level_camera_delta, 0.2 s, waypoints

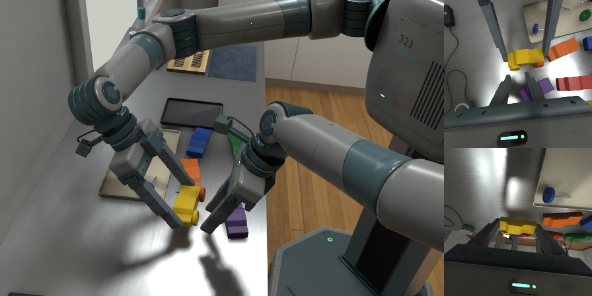R -30 622 603, 59 80 -10, 17 0 99, 99. L 30 621 565, -40 91 7, 16 0 99, 39. Camera 1491, 5 62 78, 100 -8 0

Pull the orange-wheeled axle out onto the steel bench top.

R500500500500500500488 L505498534501500499500
